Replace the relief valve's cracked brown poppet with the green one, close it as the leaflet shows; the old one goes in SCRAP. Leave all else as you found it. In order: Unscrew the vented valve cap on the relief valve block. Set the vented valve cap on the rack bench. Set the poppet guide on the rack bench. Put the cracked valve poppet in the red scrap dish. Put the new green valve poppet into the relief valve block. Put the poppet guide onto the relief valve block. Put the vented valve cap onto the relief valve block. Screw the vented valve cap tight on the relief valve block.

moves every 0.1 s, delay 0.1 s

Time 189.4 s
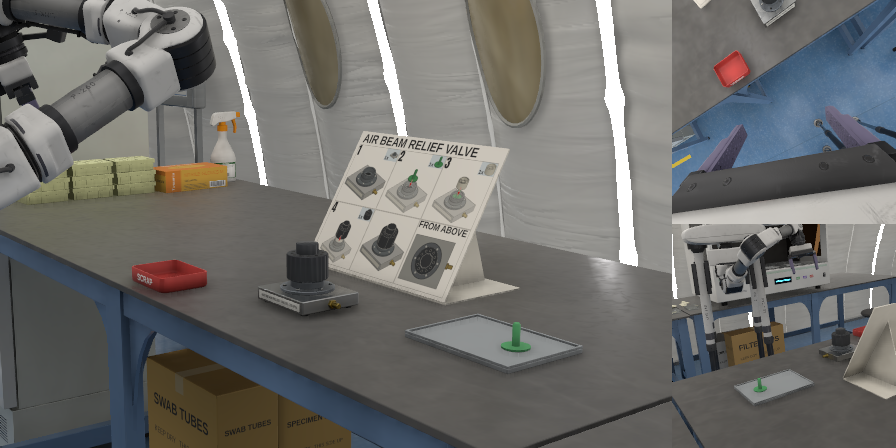C510 R388535642534592520533508406110e448501591

hold
B504503500
B515511500
B528521500
B538529500
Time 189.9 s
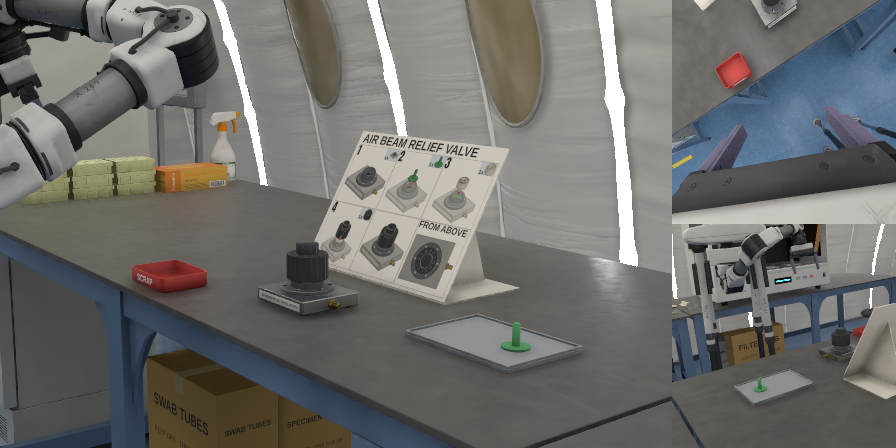C510 R392534647534592520533509406110e451501597

B540531500
B534527500
B522517500
hold
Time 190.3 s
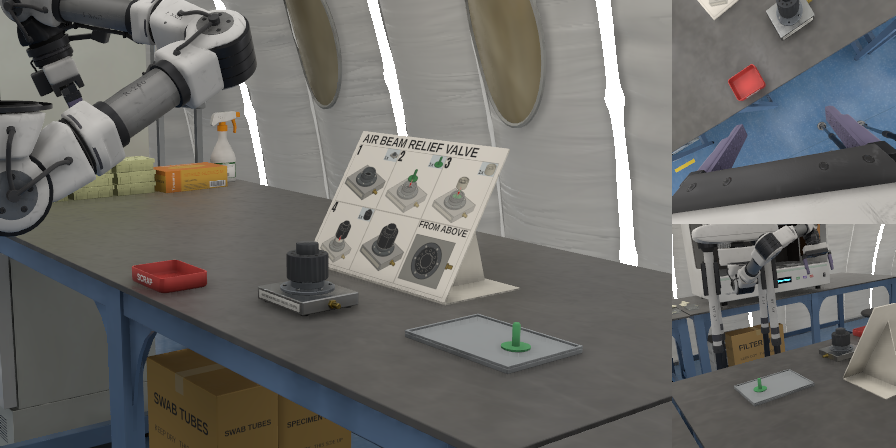C510 R402535663533592519533508406110e461501611

hold
hold
hold
hold
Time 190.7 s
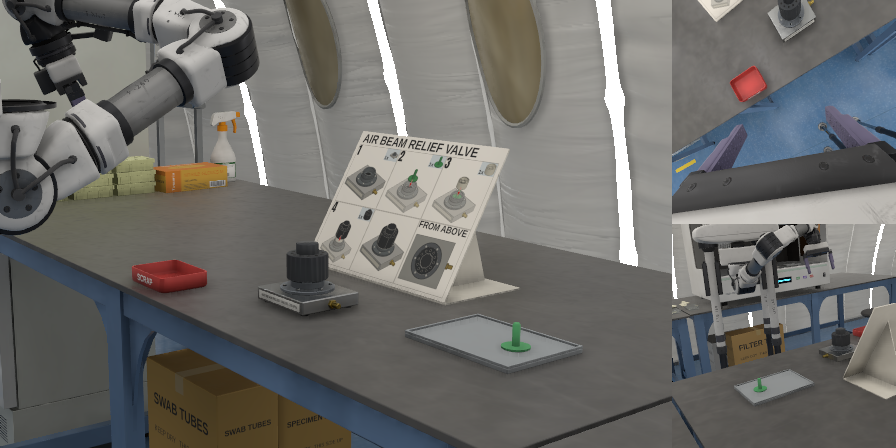C510 R402535662534592520533508406110e461501611

hold
hold
hold
hold
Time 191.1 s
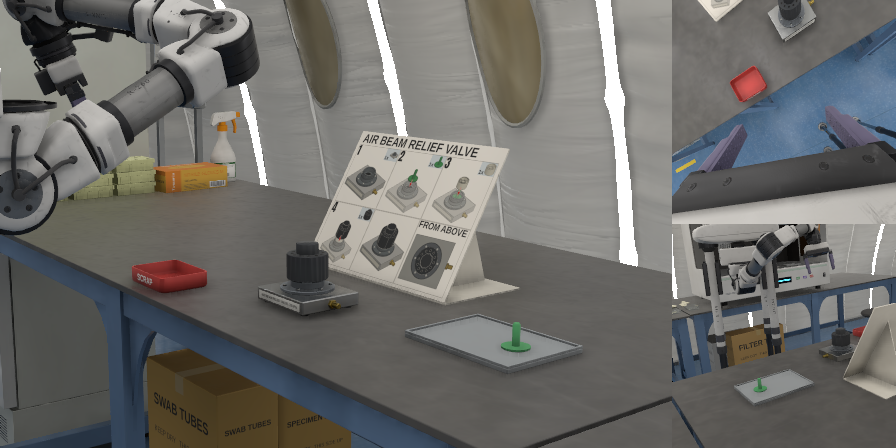C510 R402535662534592520533508406110e461501611

R514505505500505502482
R528510509500511504500
R541515513500515505500
R545517514500516506500
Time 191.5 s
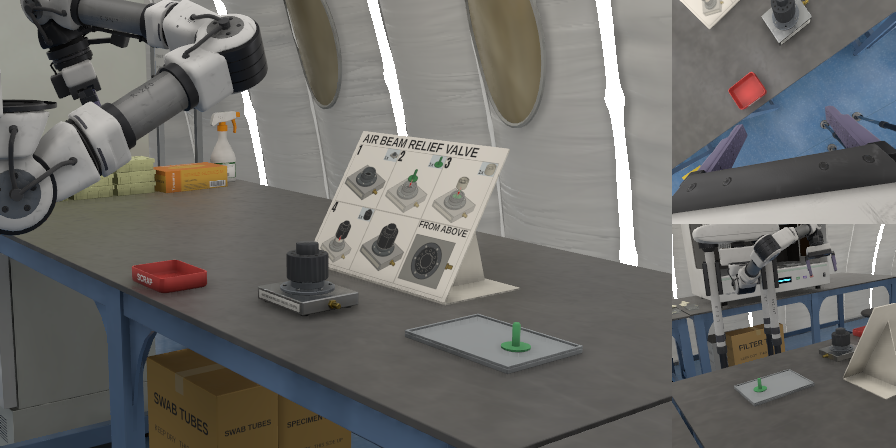C510 R412538666532594516520509402109e466504607

R547518514501517506500e518507475
R547518513501518506500e516505475
R547519512501518506500
R546520512500518507500
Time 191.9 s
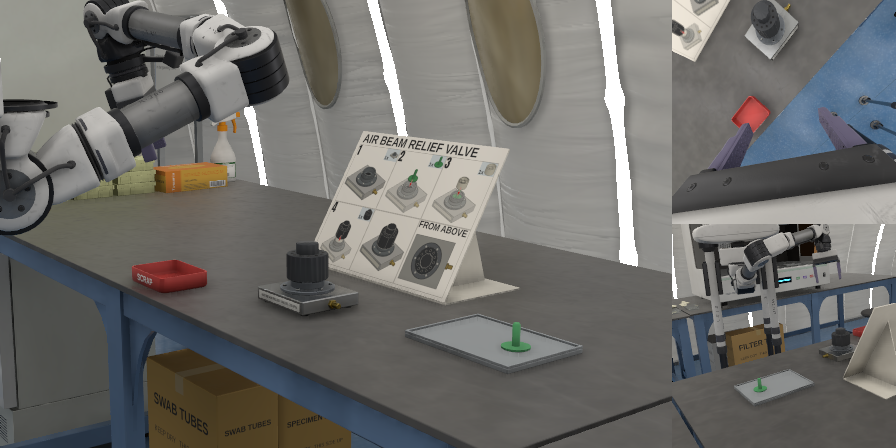C510 R431546671526596509494511401092e473508598

R546521512500517506500
R546521512501517506500
R545521510501517506500
R544522509501518506500
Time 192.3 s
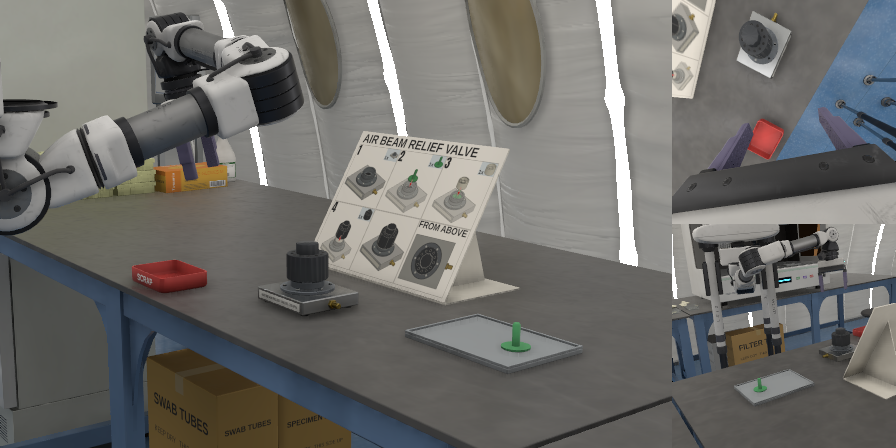C510 R450555675518598504469510405092e478515593

R543522509500518506500e508520495
R543522509500518506500
R543523508501517506500
R543524508501517505500
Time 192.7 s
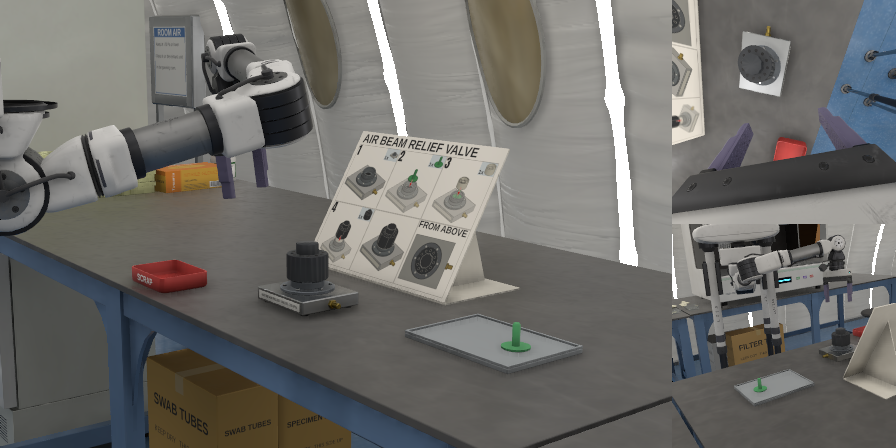C510 R468564679510600501446506416092e481523591

R543524507501518506500
R541523507500517506500
R535520505500514505500
R525516503500510503500
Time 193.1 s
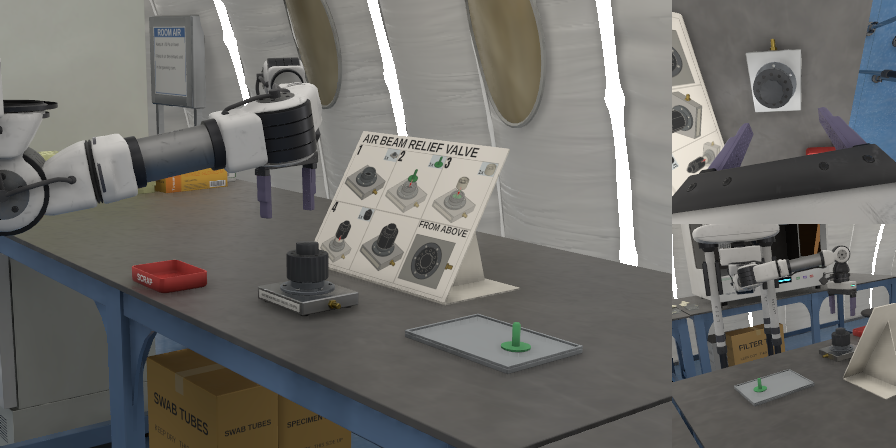C510 R484573681501600499427500431092e482529592

R513509502501506501500
R505503501
hold
hold
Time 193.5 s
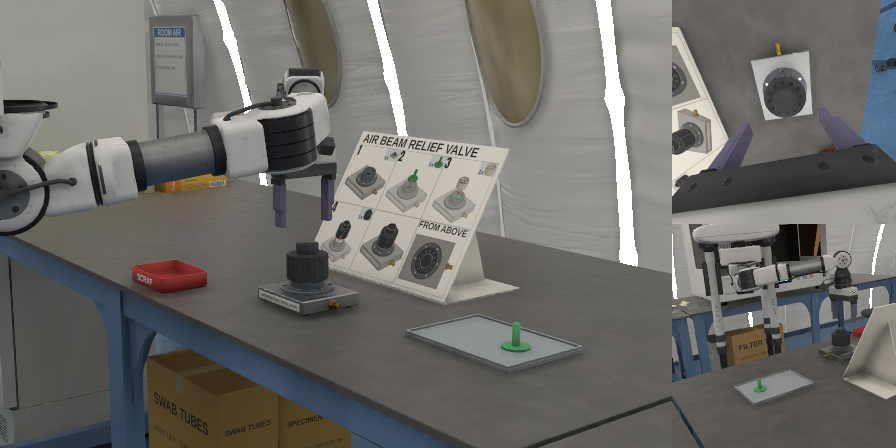C510 R488576681500600500424500435092e482530592

R503513493
R505527487
R505539488
R502541495
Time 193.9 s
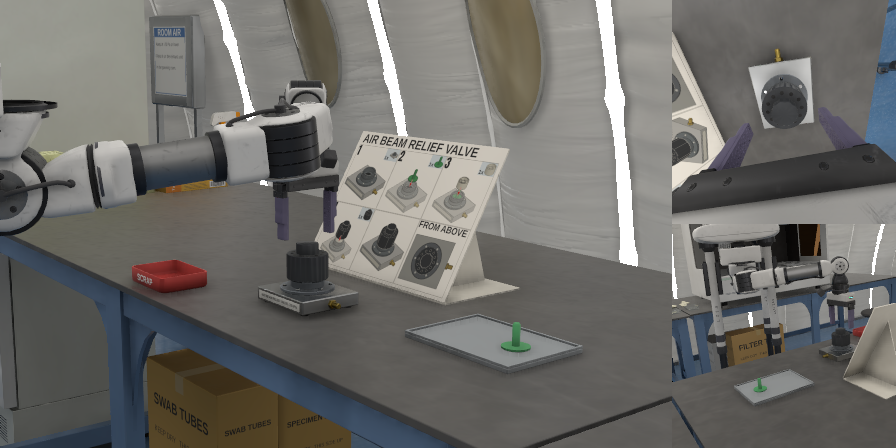C510 R490585678500600500424500435092e484535588

R500534499e502520499
R499523500500500500467
R499512500
R500505500
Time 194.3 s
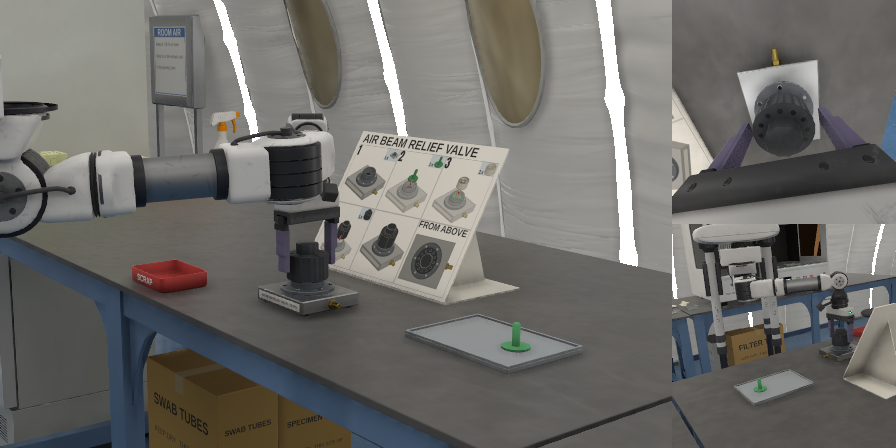C510 R490595677500600500424500435090e484541587

hold
hold
hold
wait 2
R500501500500492500500
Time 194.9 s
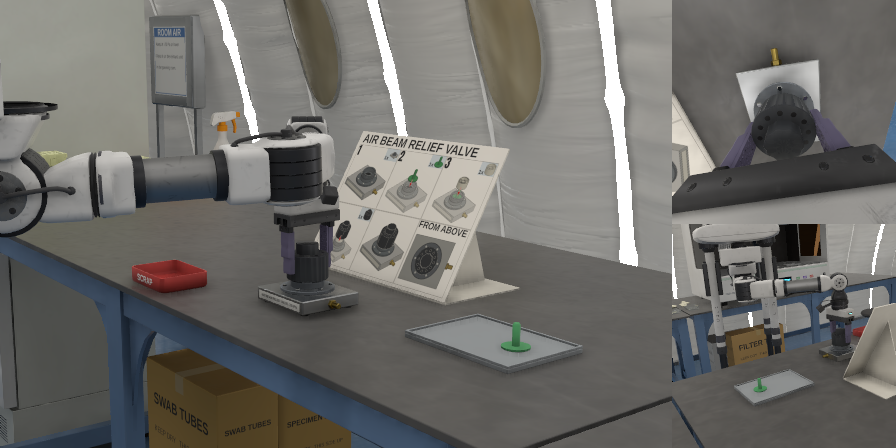C510 R490596677500600500424500435071e484541587

R500501500500482500500
R500501500500464500500
R500501500500449500500
R500501500500442500500
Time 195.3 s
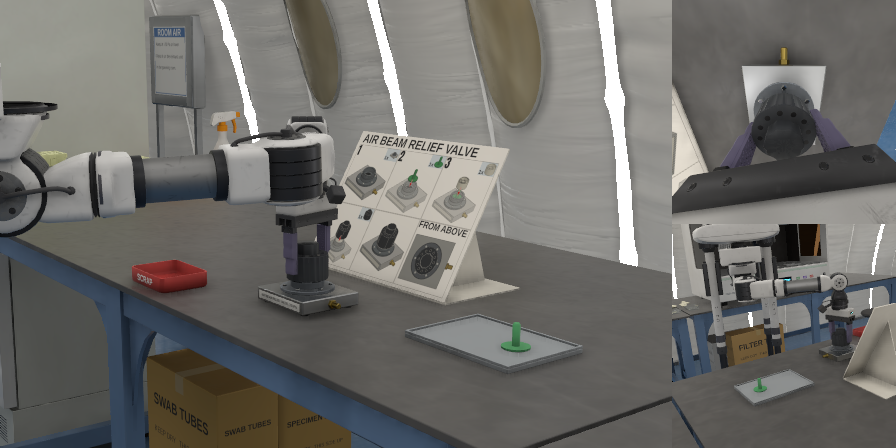C510 R490596677500600500449500414071e484541587

R500501500500441500500
R500501500500441500500
R500501500500441500500
R500501500500441500500
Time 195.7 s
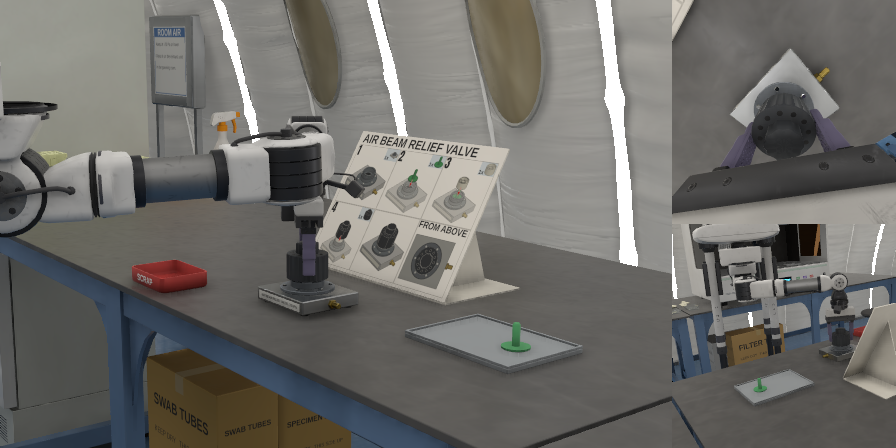C510 R490596677500600500529500404071e484541587

R500501500500441500500
R500501500500441500500
R500501501500441500500
R500501501500441500500e500504501
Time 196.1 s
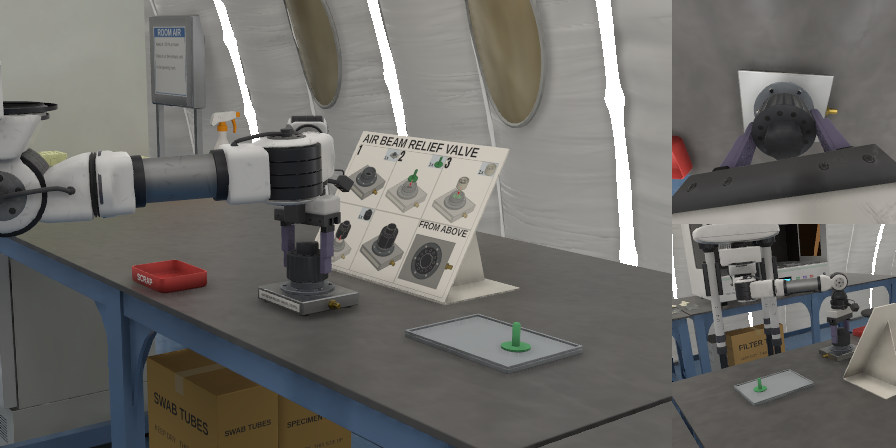C510 R490596677500600500590500457071e484541587

R500501501500441500500
R500501501500441500500
R500500501500441500500
R500500501500441500500
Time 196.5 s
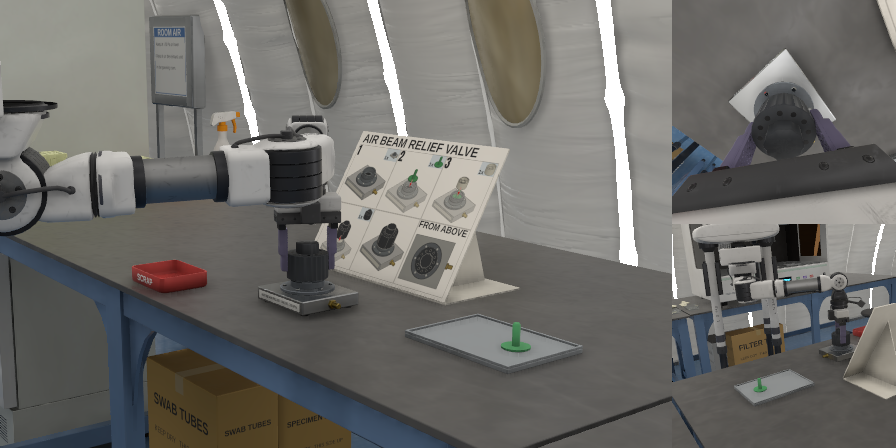C510 R490595677500600500593500537071e484541587

R500500501500441500500
R500500501500441500500
R499500501500441500500
R499500501500442500500
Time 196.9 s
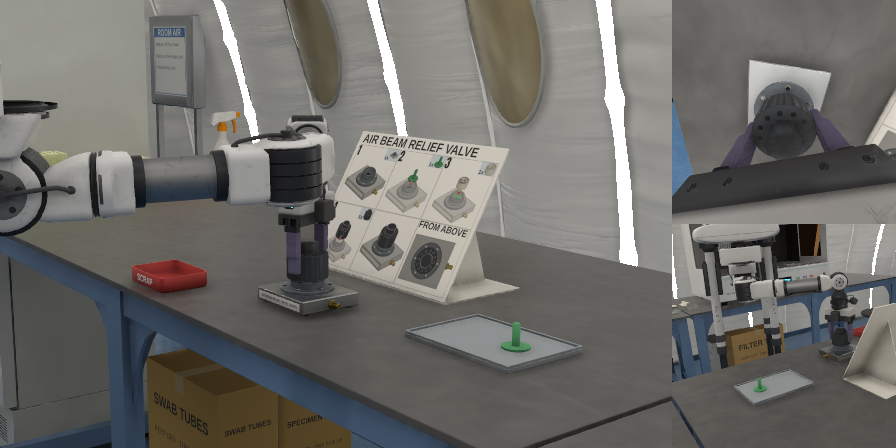C510 R490595677500600500535500594071e484541587

R499500500500442500500
R499500500500441500500
R499500500500441501500e500504501
R499500500500441501500
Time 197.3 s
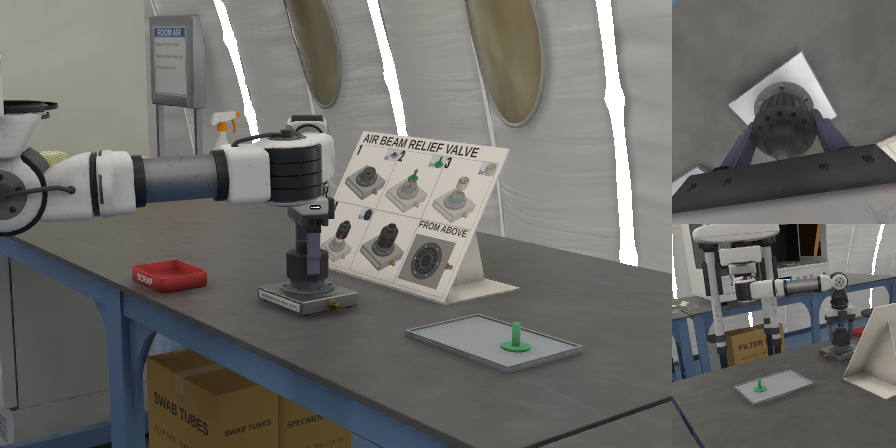C510 R490595677500600500455500589071e484541587

R499500500500445500513
R499500500500463500500
R499500500500483501500
hold
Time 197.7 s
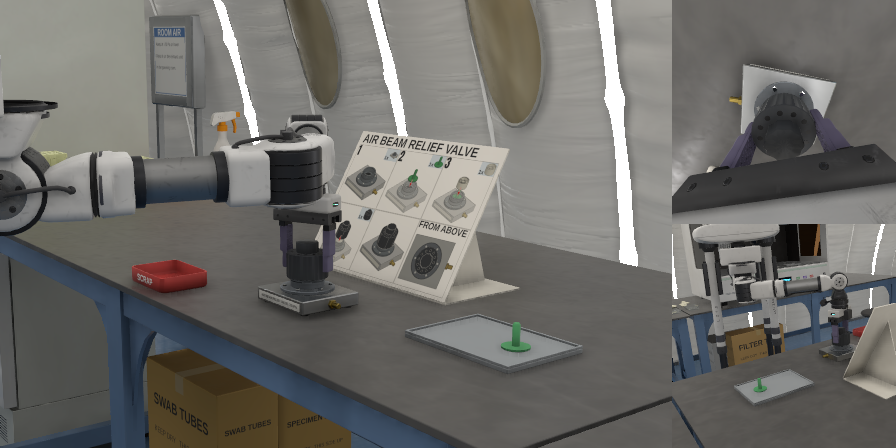C510 R490595677500600500411500545078e484542587

R501500500500505500500
R501500500500525499500
R500500500500545500500
R500499500500555500500
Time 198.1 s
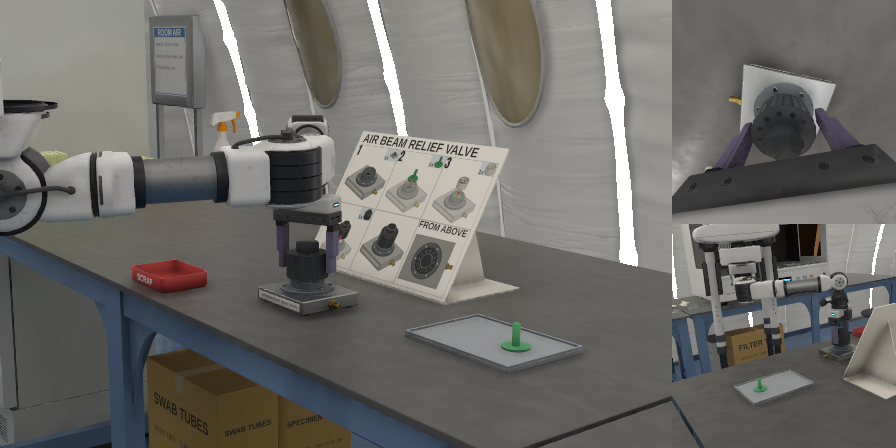C510 R490595677500600500422500562084e484542587

R500500500500557500500
R500500500500558500500e500501502
R500500500500558500500
R500500500500557500500
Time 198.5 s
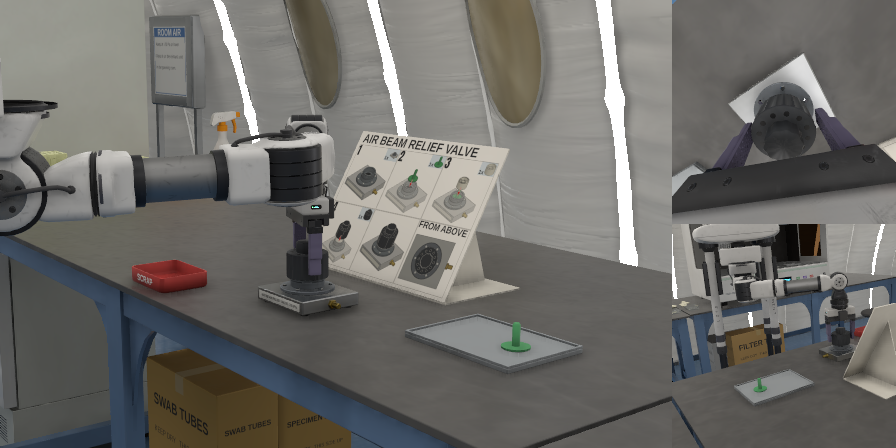C510 R490595677500600500491500600084e484542587

R500500500500557500500
R500500500500557500500
R500500500500557500500e500501502
R500500500500557500500
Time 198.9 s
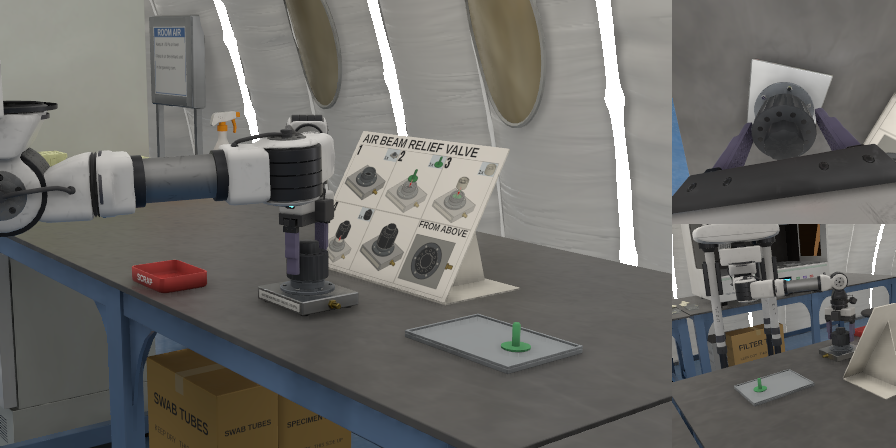C510 R490595677500600500566500575084e484541587

R500501500500558500500
R500500500500558500500
R500500500500557500500
R500500500500557500500e500501501
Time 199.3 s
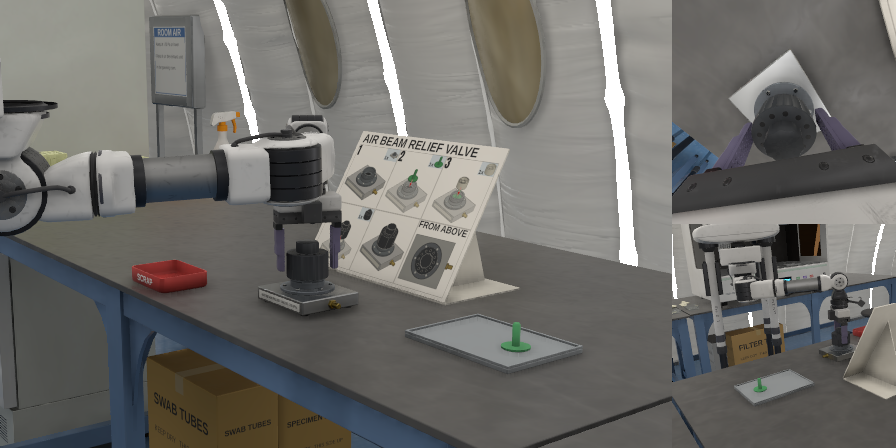C510 R490595678500600500600500504084e484541587

R500500500500557500500
R500500500500557500500
R500500500500557500500
R500500500499557500500
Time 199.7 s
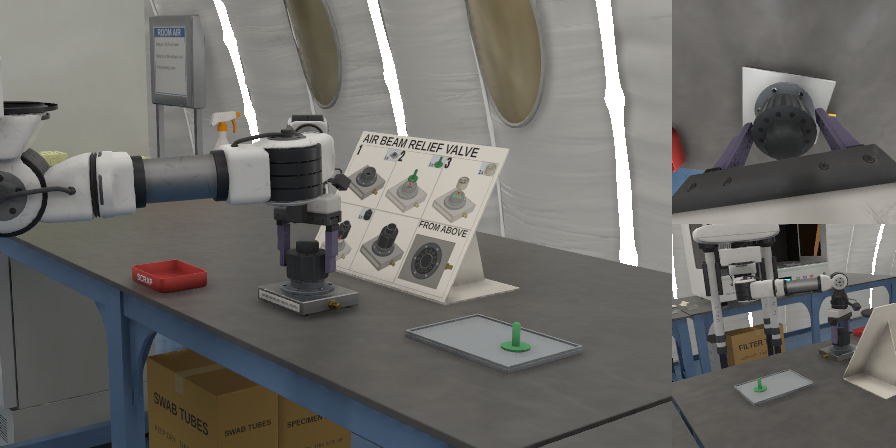C510 R490595678500600500572500431084e484541587

R500500500499555500475e500503500
R500500500500541500500
R499501500500524500500
R500501500500510500500
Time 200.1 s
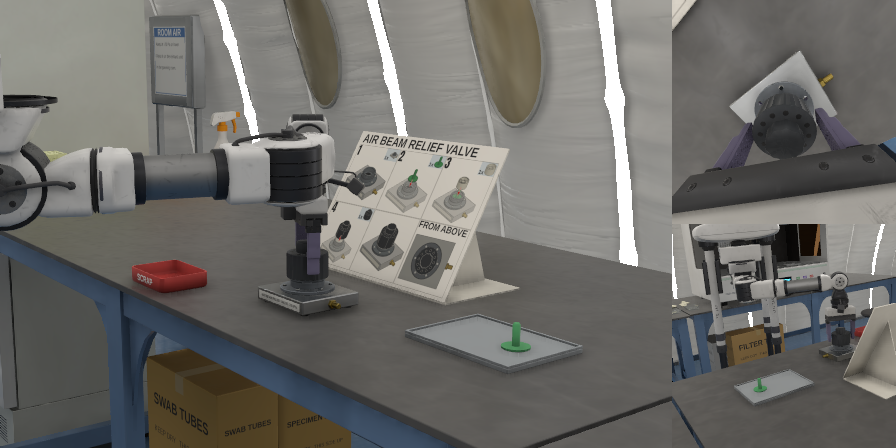C510 R490595677500600500514500401084e484541587

hold
hold
hold
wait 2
R500499500500479500500
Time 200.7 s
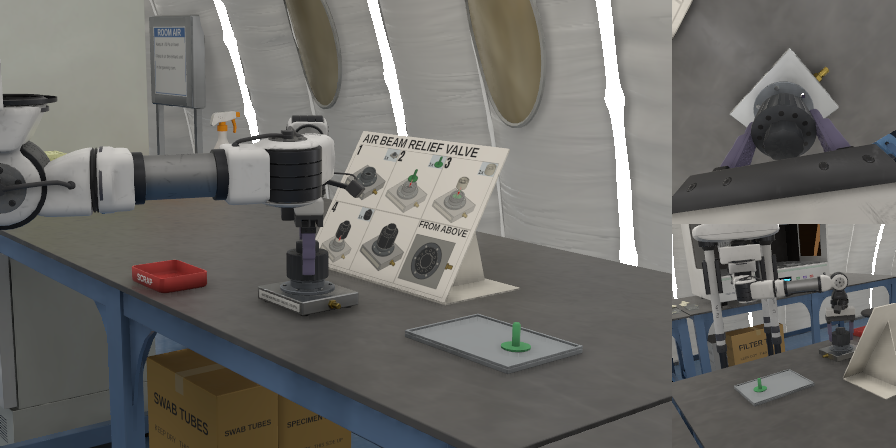C510 R490596677500600500509500400071e484541588

R500499500500458500500
R500499501501446500500
R500499501501446500500
R500499501500446500500
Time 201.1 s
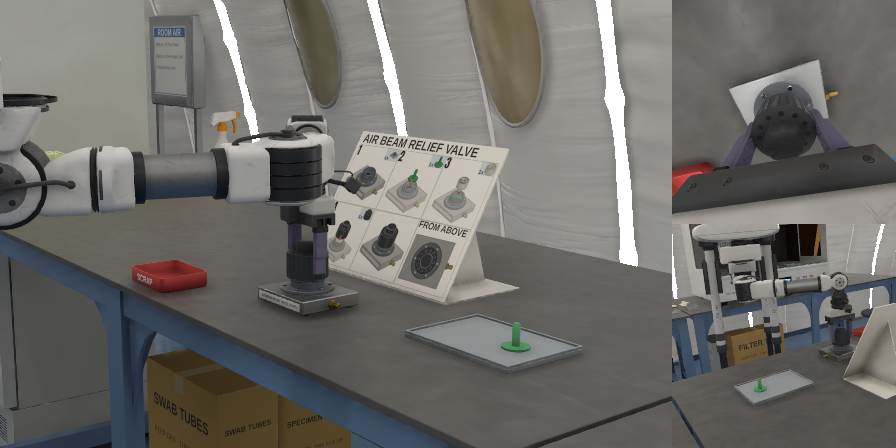C510 R490595677500600500568500426071e484541588

R500499501501446500500
R500499501501446501500
R500499501500446501500
R500499501500446501500
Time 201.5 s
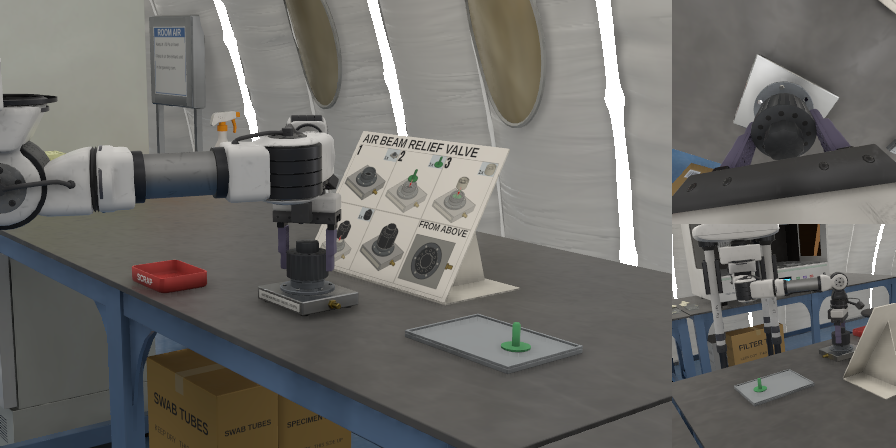C510 R490595677501600500600499494071e484540587

R500499501500447501500
R500499501500447501500e500504499
R500499501500446501500
R499499501500446501500
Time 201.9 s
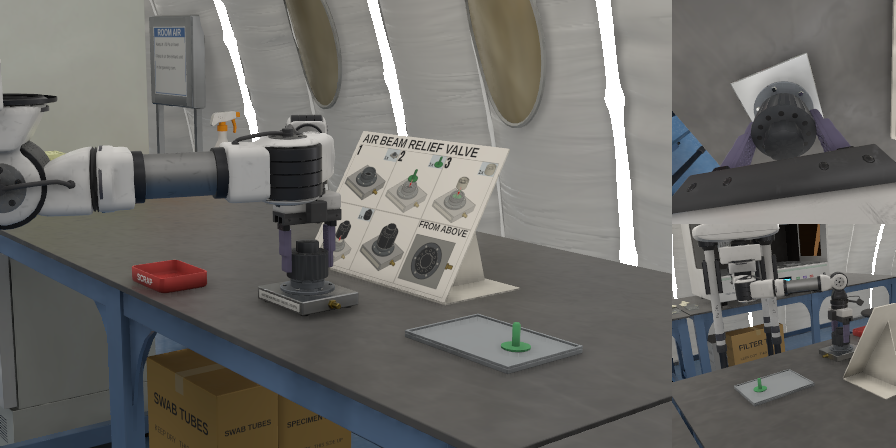C510 R490595677501600500577499564071e484541587

R499499501500446501500
R499499501500446501500
R499499500500446501500
R499499500499446501500
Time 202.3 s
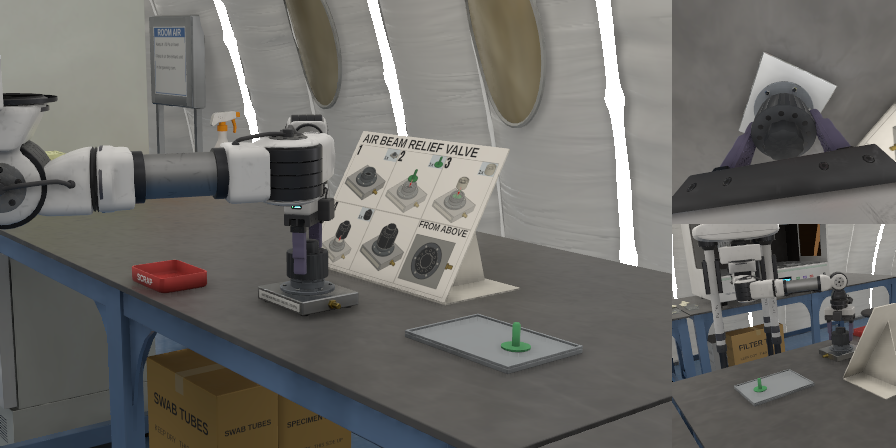C510 R490595677501600501512499599071e484541587

R499499500499446500500
R499499500499446500500
R499499500499447500500
R499499500499447500500
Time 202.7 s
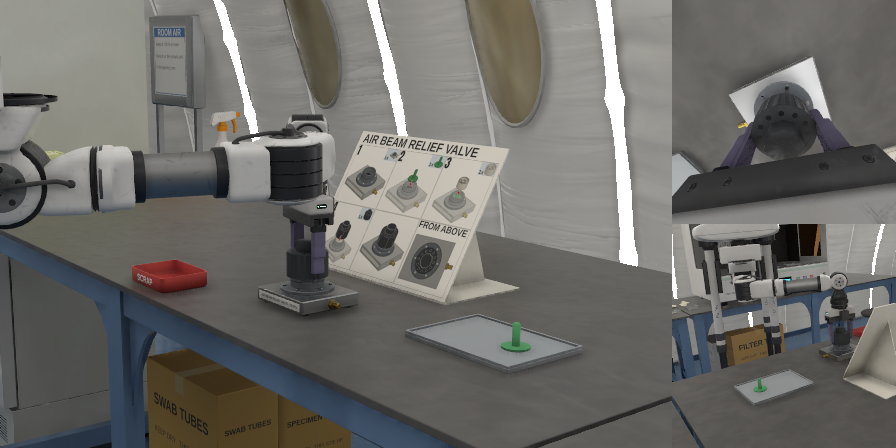C510 R490595677500600501440500580071e484540587

R499499500500449500513e500503501
R500499500500465500500
R500499500499484500500
R500499500499497500500
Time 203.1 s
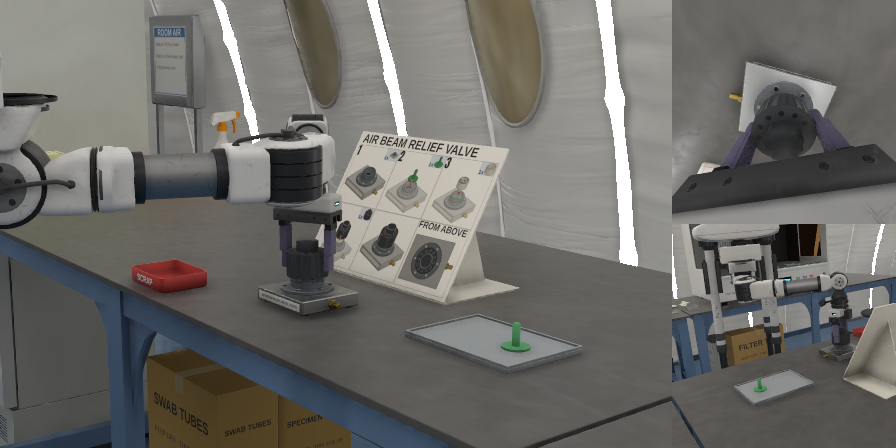C510 R490595678500600500409500542076e484541587

R500499500500505500500
R500500500500524500500
R500500500500543500500
R500500500500554500500
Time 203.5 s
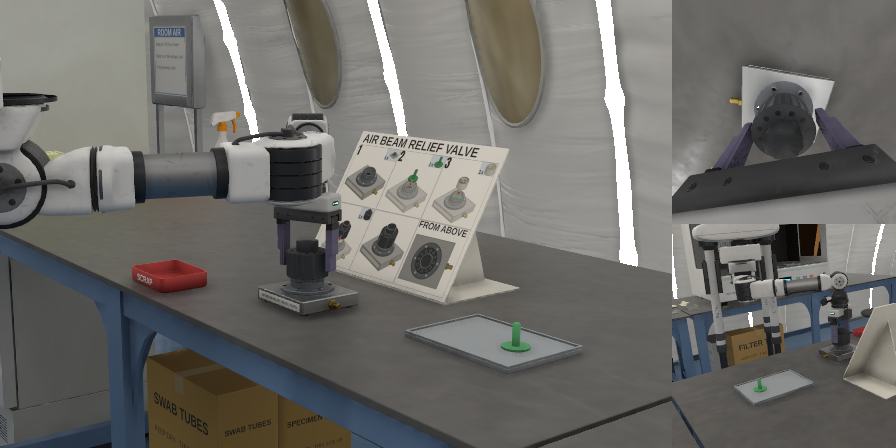C510 R490595678500600500426500567084e484541588

R500500500500556500500
R500500499500555500500
R500500500500555500500
R500500500500555500500e501504500
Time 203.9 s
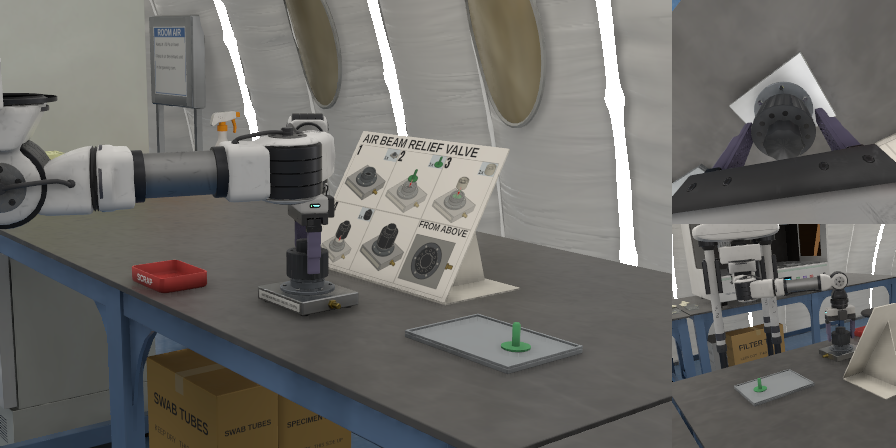C510 R490595677500600500495500600084e484540587

R500500500500556500500
R500501500500556500500
R500500500499555500500
R500500500500555500500
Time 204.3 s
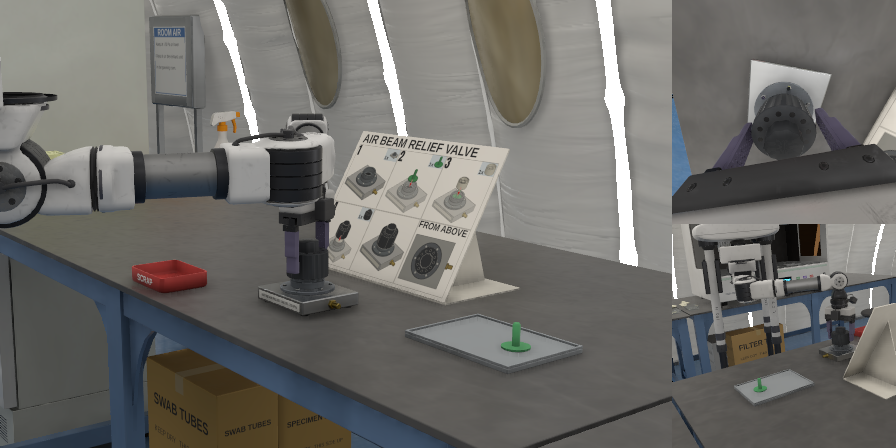C510 R490595677500600500567500574084e484541588

R500500500500555500500
R500500500500555500500
R500500500500555500500
R500500500500556500500
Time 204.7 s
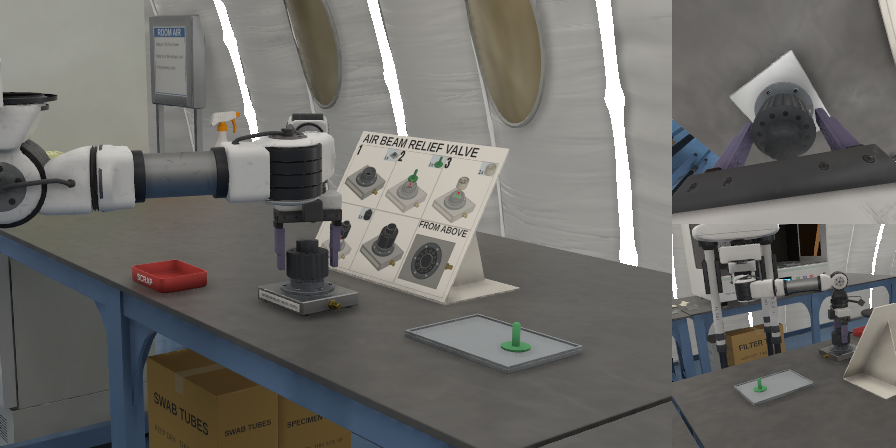C510 R490595678500600500600500506084e484541587

R500500500500556500500
R500500500500555500500
R500500500499555500500e500503501
R500500500499555500500
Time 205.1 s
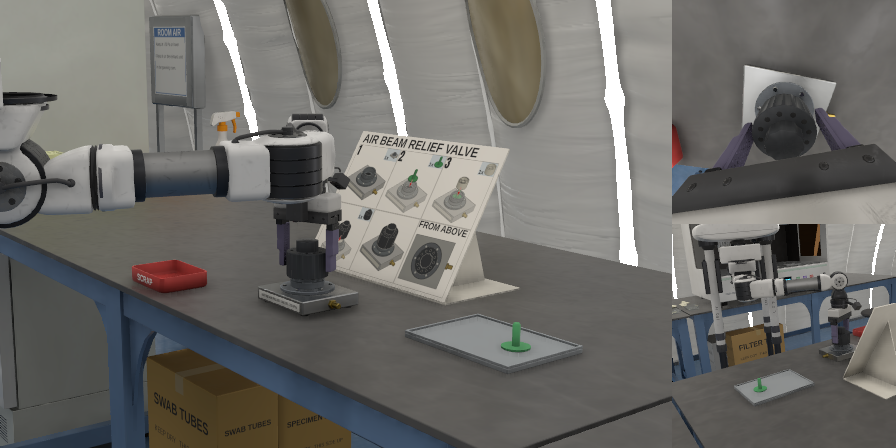C510 R490595677500600500575500434084e484541587

R500500500500555500500
R500500500500555499500
R500500500500556500500
R499500500500556500500
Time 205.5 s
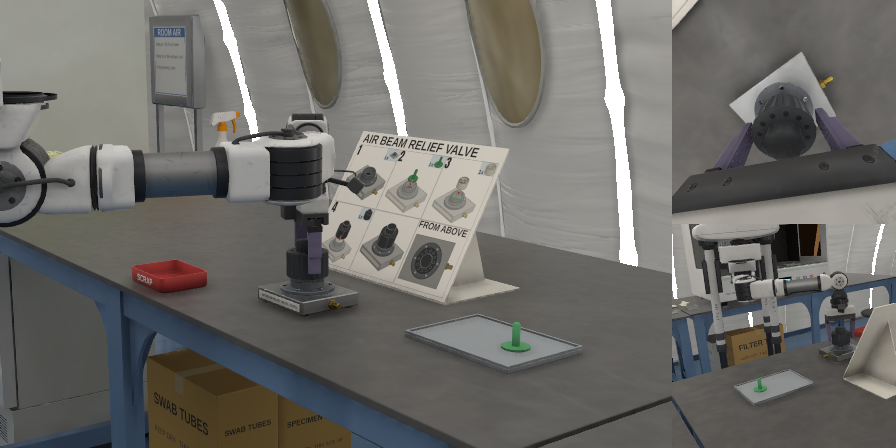C510 R490595678500600500506500400084e484541587

R500500500500555500500
R500500500500555500500
R500500500500553500476
R500500500499539500500
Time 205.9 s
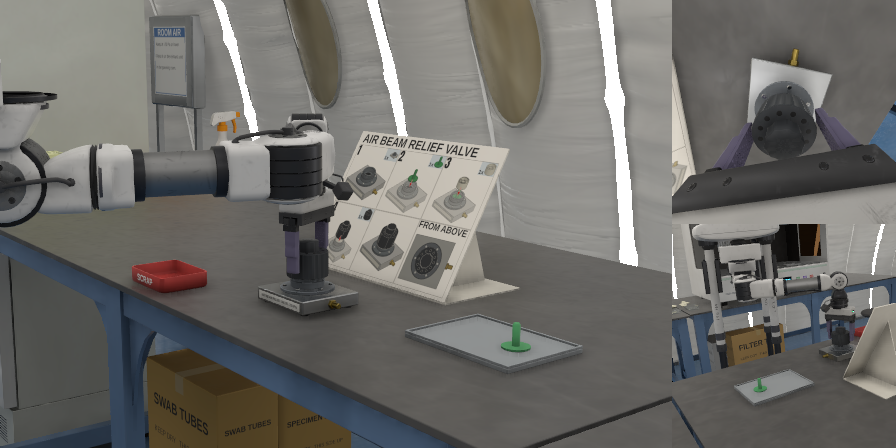C510 R490595677500600500435500424084e484540587

R500500500499523500500
R500500500500510500500
hold
hold
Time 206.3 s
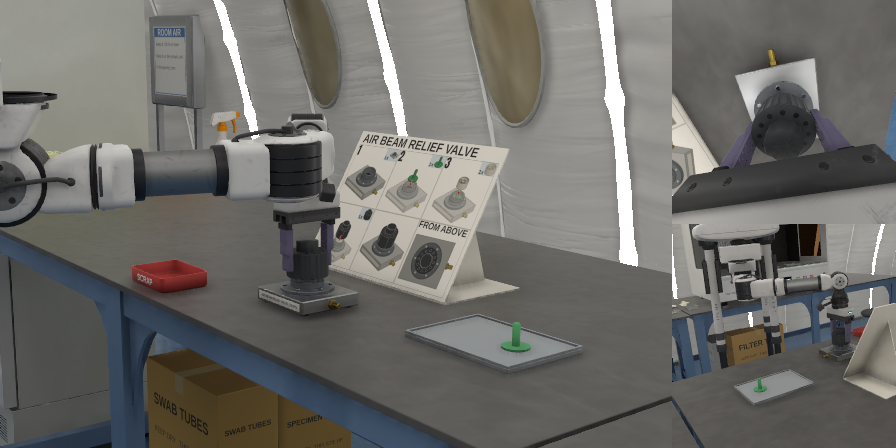C510 R490595678500600500420500440071e484540588

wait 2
R500500500500479500500e500504499
R500500500500457500500
R500500500501446500500
R500500500500445500500
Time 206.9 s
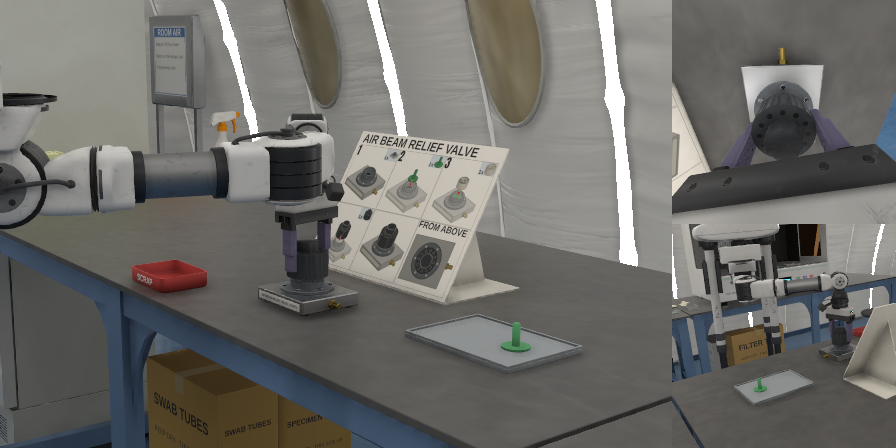C510 R490595677500600500448500414071e484541588

R500499500500446501500
R501499500500446501500
R501499500500445501500
R501499500500445501500
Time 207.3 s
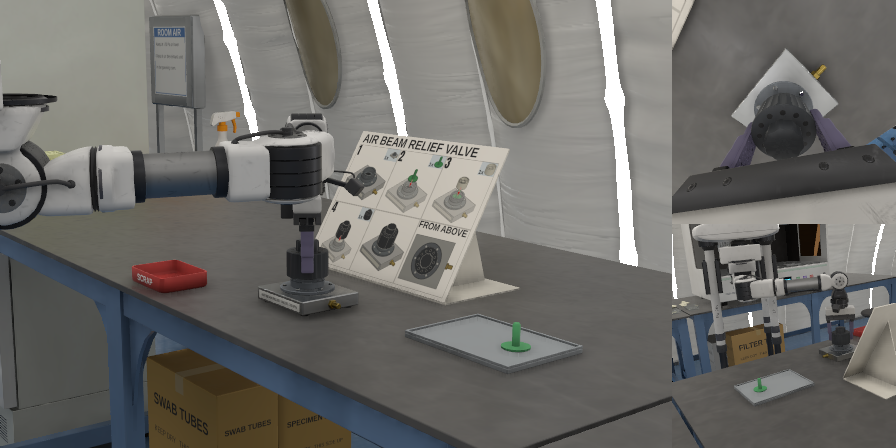C510 R490595677500600500522500402071e484540587

R500499501500445501500
R500499501500445501500
R500499501500445501500
R500499501500446501500
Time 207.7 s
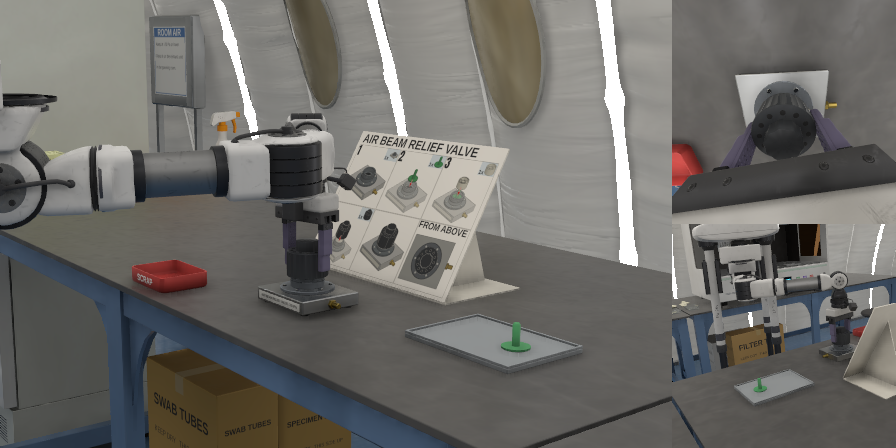C510 R490595677501600500584499446071e484540587

R500499501500446501500e500505500
R500499501500445501500
R500499501500444501500
R500498501500444501500
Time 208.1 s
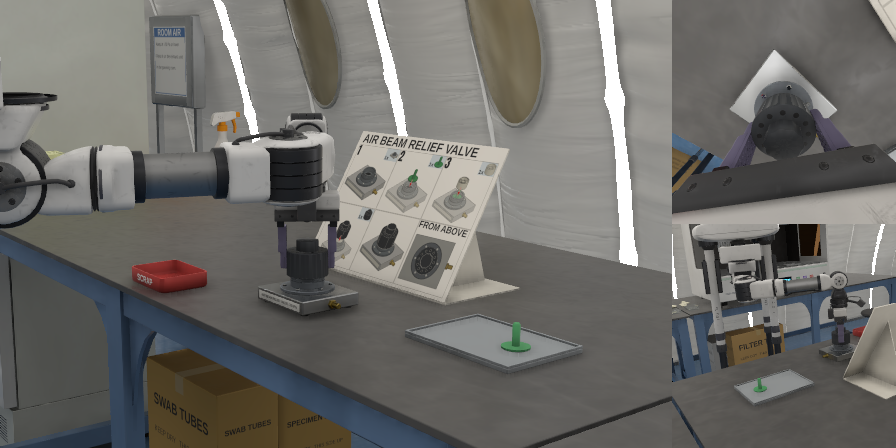C510 R490594677501600500598499520071e484541587

R499498501500443501500
R499498501500447501500
R499498501500465501500
hold
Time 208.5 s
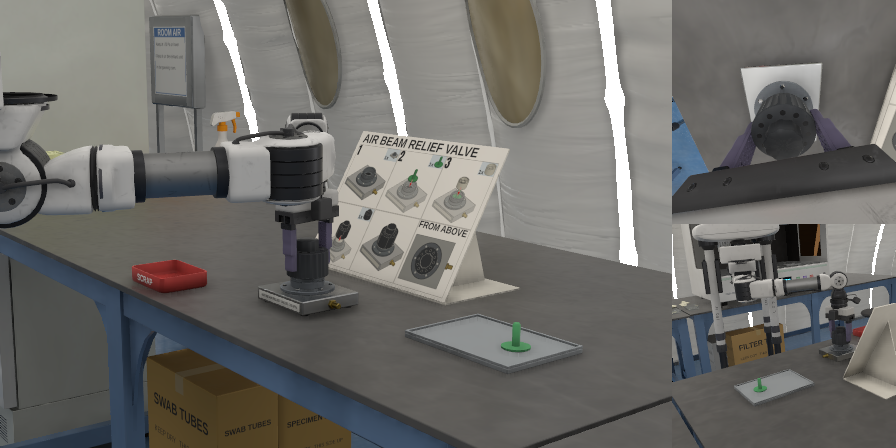C510 R490594677500600500558500582071e484540587

hold
R499499500500500500500
R499498500500501500500e499503501
R499489500500506500500
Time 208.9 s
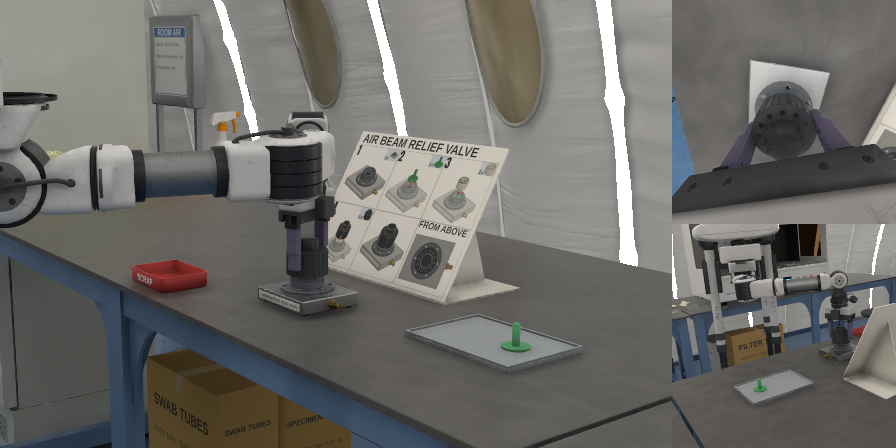C510 R490594677500600500553500585071e484540587

R501480500500512500500
R502472499500516500500
R503474496500518500500
R508482490500520500500
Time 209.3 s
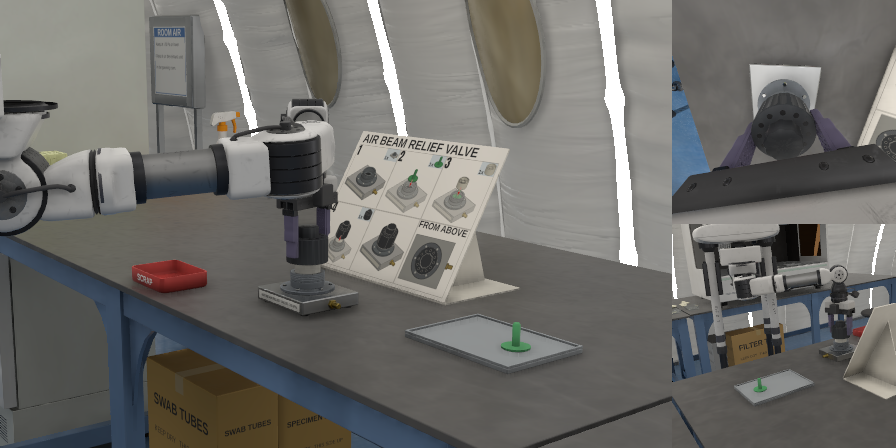C510 R490586677500600500567500574071e484536587

R512492484499521500500
R516502478500521500500
R519509474500520500500
R521513472500520500500
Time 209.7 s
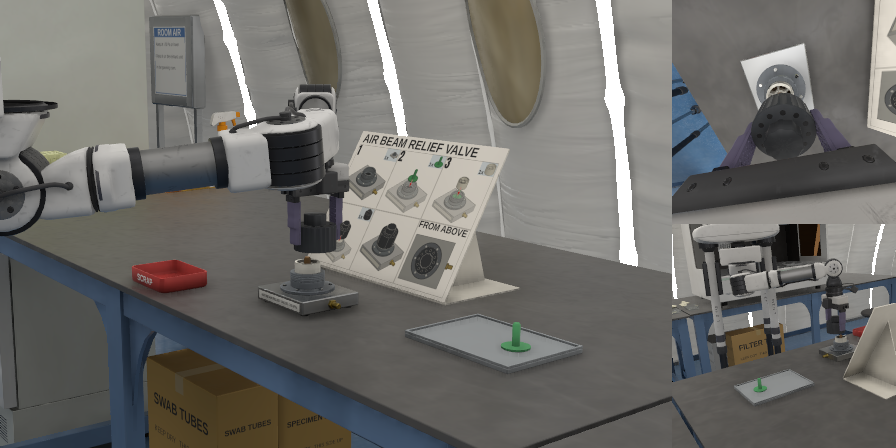C510 R495583670500600500586500552071e486536579

R521513472499520500500
R521512473500521500500
R520512473500521500500
R520513472500520500500
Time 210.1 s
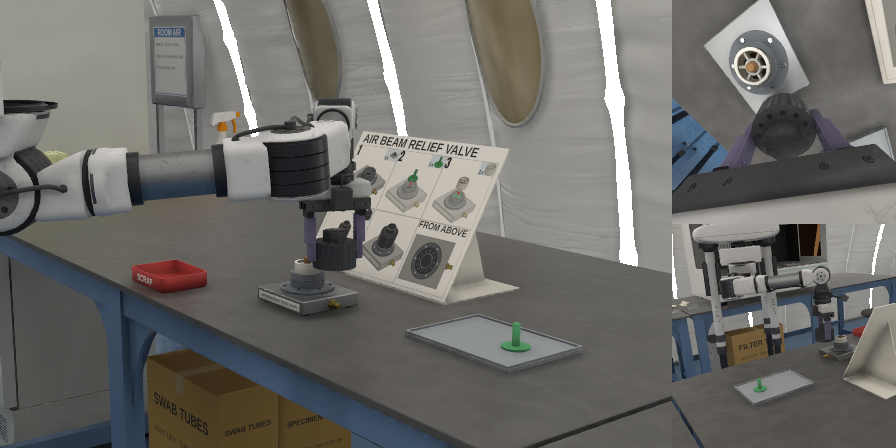C510 R503588659500600500597500525071e487538569

R520513472500520500500
R520514474500521500500e501512479
R518516477500521500500e500512483
R513521482500520500500
